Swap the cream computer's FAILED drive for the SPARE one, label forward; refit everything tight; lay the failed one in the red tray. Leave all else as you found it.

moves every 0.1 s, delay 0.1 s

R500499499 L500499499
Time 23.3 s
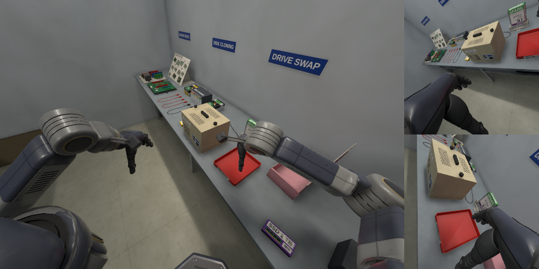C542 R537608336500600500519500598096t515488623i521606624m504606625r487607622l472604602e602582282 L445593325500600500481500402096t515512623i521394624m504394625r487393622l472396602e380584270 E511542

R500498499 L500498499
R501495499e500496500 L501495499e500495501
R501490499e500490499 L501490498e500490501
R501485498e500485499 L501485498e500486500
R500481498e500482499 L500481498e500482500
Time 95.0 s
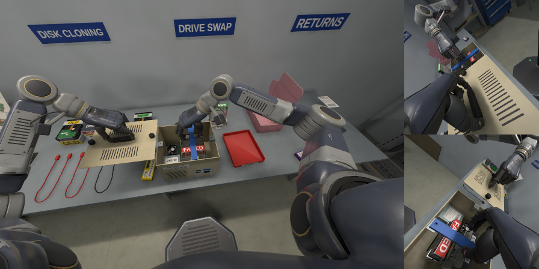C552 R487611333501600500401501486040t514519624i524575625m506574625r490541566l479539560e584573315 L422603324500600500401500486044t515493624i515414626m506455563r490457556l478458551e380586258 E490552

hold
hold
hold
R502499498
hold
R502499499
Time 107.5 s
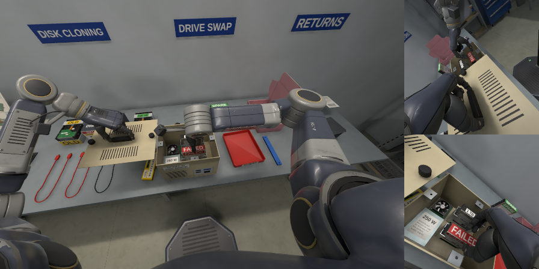C552 R489615325502599485486515598032t515523624i523570626m507570625r490541566l479539560e569565322 L422603325500600500401500486044t515493624i515414626m506455563r490457556l478458551e380586258 E490552

hold
R501506499
R500512499
R501514499
R501512499500500500500
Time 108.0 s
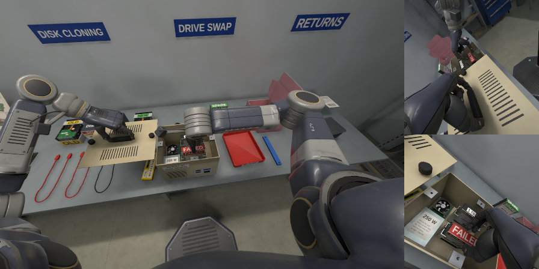C552 R489617325502599485485516598032t515523624i523570626m507570625r490541566l479539560e569567322 L422603325500600500401500486044t515493624i515414626m506455563r490457556l478458551e380586259 E490552

R501511499
R501511499t500503500i500495499m500496500
R501510500i500494499
R501510499t500503500i500495500m500495500
Rt500503500i500501500m500495500
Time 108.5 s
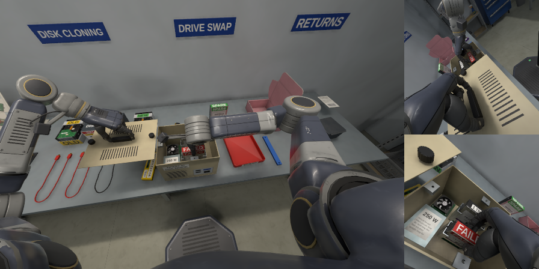C552 R489625325502599485485516598027t515525624i524567625m507568625r490541566l479539560e569571321 L422603325500600500401500486044t515493624i515414626m506455563r490457556l478458551e380586258 E490552

R502502498t500503500m499500500
R502500498t500504500 Lt502482499
Rt501507498i500496499m499495498
Rt502524492i498486497m500485495r500500498l500500498
Rt505539481i497477492m499476489r500500497l501500497
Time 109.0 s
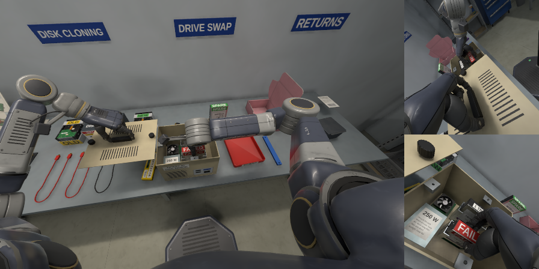C552 R489626325502599485485516598024t515528624i524568625m506567625r490541566l479539560e569571321 L422603325500600500401500486044t516493624i515414626m506455563r490457556l478458551e380586258 E490552

Rt505543477i497476491m499475488
Rt506544476i497477491m499475488r500500497l501501497
R502497499r500500497
R502495499l500500498e499494501
R503493499i499477491m504475487r500500497l500500498
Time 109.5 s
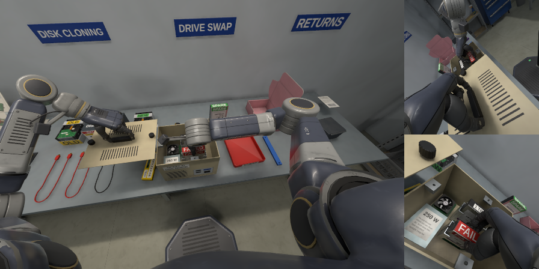C552 R489626325502599485485515598020t514530624i522565625m501565625r490541562l479540556e570571321 L422603325500600500401500486044t516493624i515414626m506455563r490457556l478458551e380586258 E490552

R503490499
R503488499t507543476i498476490r500500497l500501498
R502486499t507544475m503477488l500501498
R501487499
R501483499501501500500r499501498l500501498
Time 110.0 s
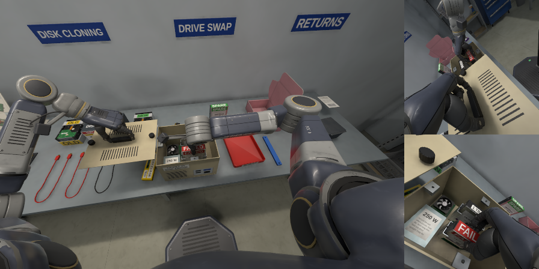C552 R489624325502599485485515598020t514530624i522565625m502565625r491540558l479540553e569569321 L422603324500600500401500486044t516493624i515414626m506455563r490457556l478458551e380586258 E490552

R501478498502501500500 Lt500482499
R501472498502500500500
R501465499503500500500m501476488r500502499e499479503
R501457499504500501500
R501453498505501501500
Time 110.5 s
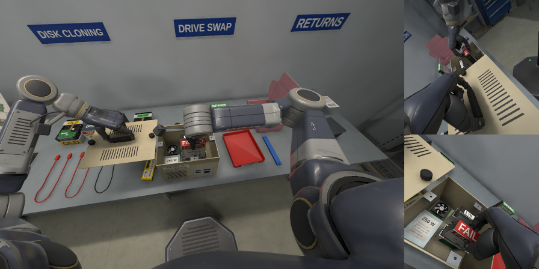C552 R489611325502599489485512598020t514530624i521565625m503565625r490542556l478541551e568563322 L422603324500600500401500486044t515493624i515414626m506455563r490457556l478458551e380586258 E490552

R502453498505501500500e495467500
R501454499505501500500e499454497
R501457498504500501500t503543476i500474489m506480489e503452492
R501465498503500501500e502465492
R501474498503500500500e500482496
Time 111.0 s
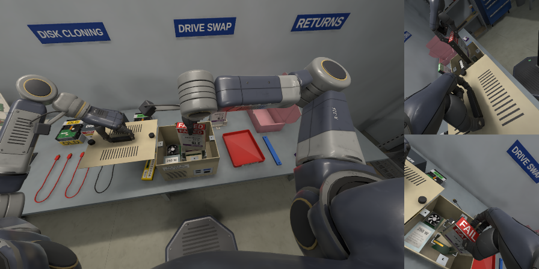C552 R489587325500600497485503599018t519531624i520567625m499562625r490543556l478541551e568543321 L422603325500600500401500486044t515493624i515414626m506455563r490457556l478458551e380586258 E490552

R501485499t500543476m506481490e500494499
Re501499500
hold
Rt499542477m504479489
R503498498t498540479i501475490m503480489
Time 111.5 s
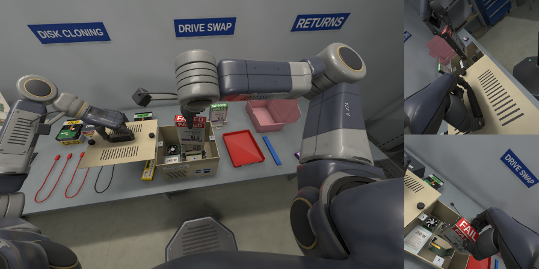C552 R489581325500600500485500599019t518531623i520567625m502563625r490543556l478541551e568538320 L422603325500600500401500486044t515493624i515414626m506455563r490457556l478458551e380586258 E490552

R510497500501500501500t497536482i501477492m503481490
R519497502503500501500t498534485i500480493m503481491
R532497505505500501500t500532486i498483494m504481491e535504488
R542497507506499501500t503531487i498487495e547508481
R549497508507499501500t505530488i498489496e554519476
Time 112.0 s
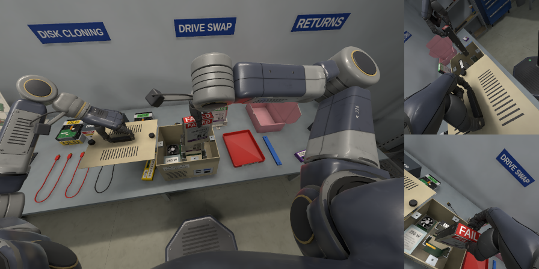C552 R496580327499600504485496599019t510530623i524563625m506566626r490543556l478541551e577539317 L422603324500600500401500486044t515493624i515414626m506455563r490457556l478458551e380586258 E490552

R553496509508499501500t506529488
R554496509508499501500t507529489i498490497
R554497509508499501500
R553501510508499502500t507528489i498490497m498480490
R551506511508499502500
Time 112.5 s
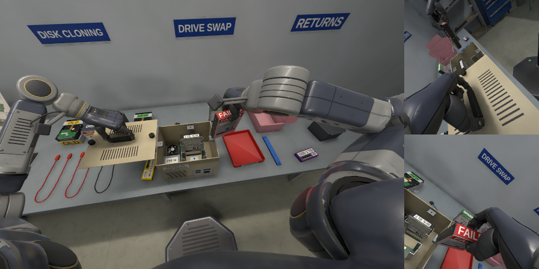C552 R524580333497598518483482597020t511530623i525563625m507566626r490543556l478541551e607554296 L422603325500600500401500486044t515493624i515414626m506455563r490457556l478458551e379586258 E490552

R546518513508499501500t506528489 Lt499482499
R539529514509499501500t506528489m499481491
R533537514509499501500
R528541514509499501500e491551441
R522545513509499502500e483546445
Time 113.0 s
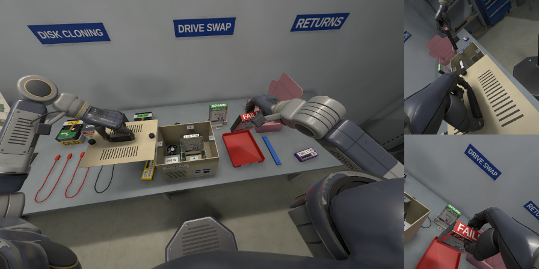C552 R547592341493594532482467593020t515530624i525565625m505565626r490543556l478541551e617583261 L422603325500600500401500486044t514493624i515414626m506455563r490457556l478458551e379586259 E490552

R516547511510499502500e477542450
R508543509511499502500e481526461
R503538507511500502500e501493478
R500533504510500502500e512478492 Lt502482499
R498527501508499502500e508485500
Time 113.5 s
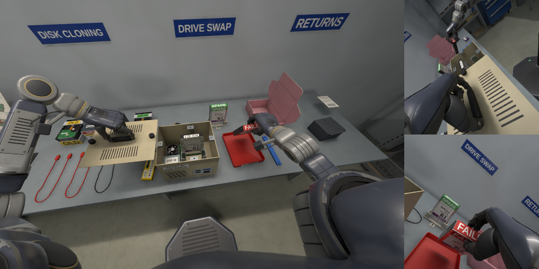C552 R555617349491587549483450585020t515530624i525565626m505565626r490543556l478541551e610598238 L422603325500600500401500486044t514493624i515414626m506455563r490457556l478458551e379586259 E490552

R497517500506499501500e504494502
R499506499e501498502
Re500500502
hold
Rt504528489m500483491
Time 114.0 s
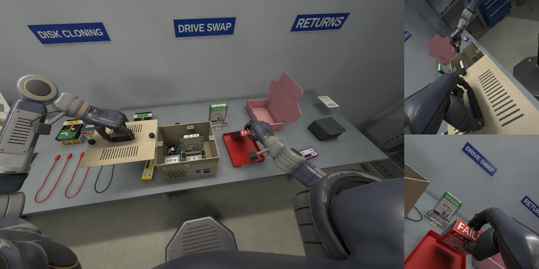C552 R555625350489582556483443581020t516530624i525565626m505565626r490543556l478541551e613594238 L422603325500600500401500486044t515493624i515414626m506455563r490457556l478458551e379586259 E490552

R501500498502500501500e501497501
R501506496505500501500e503492501
R501511495507500501500e504491502
R500512494508500502500e504493503
R500511494508499502500e502496503
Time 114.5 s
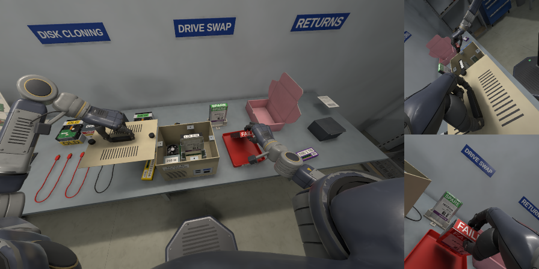C552 R555629350488579560484439577020t517530624i525565626m506564625r490543556l478541551e614591238 L422603325500600500401500486044t515493624i515414626m506455563r490457556l478458551e379586259 E490552

R500509494507499502500e499500501
R500508494506500502500e499501501
R501506495506500501500e499502502
R501505495505500501500e498503502
R500503496e499502501
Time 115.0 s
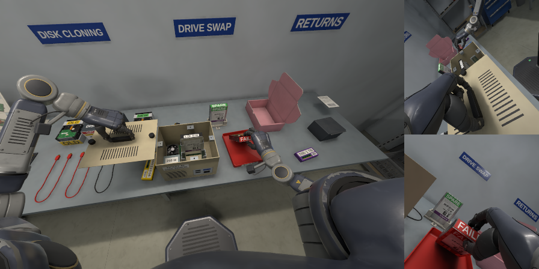C552 R555635347485572568485430570020t517530624i525565626m506564625r490543556l478541551e615590238 L422603325500600500401500486044t515493624i515414626m506455563r490457556l478458551e379586259 E490552

R500500497502500500500
hold
hold
R501501496500500500500e501497504
R501504493t501522493i498490497m499487494e503494505
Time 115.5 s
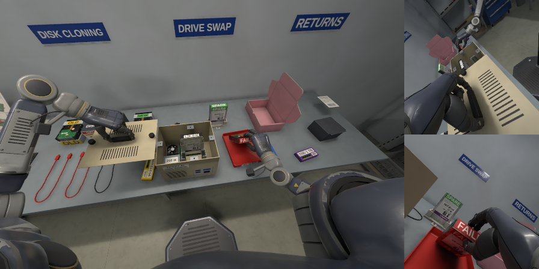C552 R555636347485570570485428568020t517530624i525565626m506564625r490543556l478541551e615590238 L422603325500600500401500486044t515493624i515414626m506455563r490457556l478458551e379586259 E490552

R501507492500500500500t501519494i499492497m499489495e504494506
R502508492499500500500t501516496i499494498m500490496e503495507
R503509493t501515496i499495498m501492497e503495507
R502509493499500500500t501514496i499497499m501494498e502496508
R502510494498500500500t501514496e501497508
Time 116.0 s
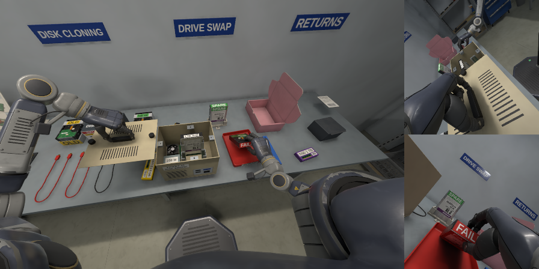C552 R556640344485571569485429569021t517527625i525564625m506563624r490543556l478541551e617586241 L422603325500600500401500486044t515493624i515414626m506455563r490457556l478458551e379586259 E490552

R502512496t500511497i500499500m500497499e502497510
R501511497497500499500t500504499m500499500e502496512
R501508499496500499500t500501500i500501500m500501501e503494512
R501506500t500499500i500502500m500502501e503494513
R500505500497500499500t500499499i500504500m500504500e502496511
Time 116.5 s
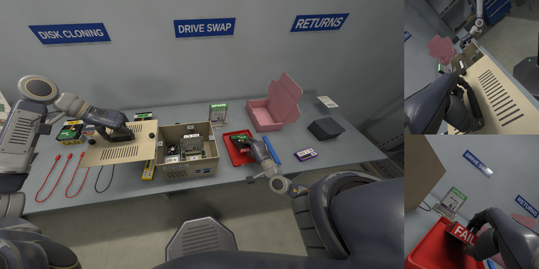C552 R556645342486573567484432571025t517523625i525564625m506563624r490543556l478541551e618584246 L422603325500600500401500486044t515493624i515414626m506455563r490457556l478458551e379586259 E490552

R500505500496500499500t500499499i500505500m500504500e501498507
R500505500496500500500t499492499i500512500m500513500r500498504l500500503e500499505
R500505500497500499500t499484500i500519501m500519501r500499504l500499503
R500504501497500499500t498485499i499515501r500498507l501498506
R500504500497500500500t498489499i499509500m500510500l500499504
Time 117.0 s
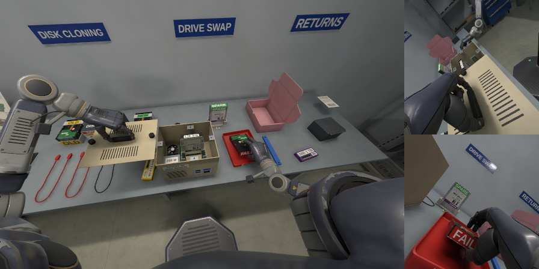C552 R556649342487577563484436575050t516511624i525577625m506576625r490541559l478541553e619583250 L422603325500600500401500486044t515493624i515414626m506455563r490457556l478458551e379586259 E490552

R500505500497500499500r500500504l500500503
R500505500497500499500t499500500r500500502l500500502
R500505501497500499500t499503500r500500502
R500505501497500499500t499505500
R500505501497500499500t500507500r500500502l500500501
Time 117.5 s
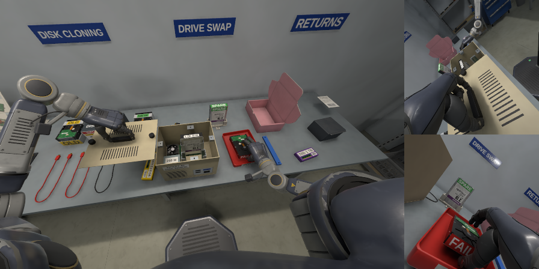C552 R556652342488580558483441579071t515499624i524586625m506586625r490541564l478540558e618583252 L422603325500600500401500486044t515493624i515414626m506455563r490457556l478458551e379586259 E490552

R500504500494500499500t500507500
R501503499491500498500t500506500
R500502497490500498500t500505500l501500501e503487513
R500501496490500498500t500504501
R501500495490500498500l501499501
